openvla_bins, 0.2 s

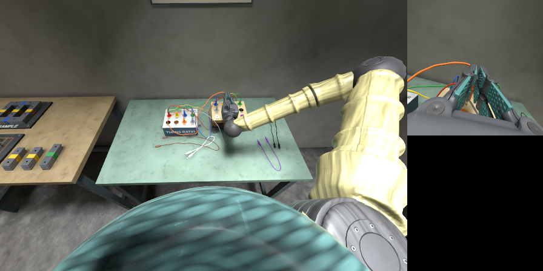R 133 -216 849, -3 -79 61, 100 -2 2, 6. Base. Head -16 53. Camera 809, 0 -60 -80

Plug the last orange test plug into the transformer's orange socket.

130 137 141 130 128 127 1 128 128 128 128 128
